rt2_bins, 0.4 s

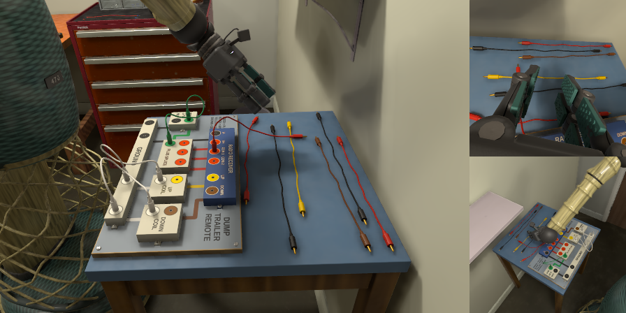R 726 31 142, 72 -8 -69, -11 -99 0, 36. Camera 850 -690 493, -21 79 -58, 97 23 -3

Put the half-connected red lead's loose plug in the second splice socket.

0 169 163 90 123 80 173 173
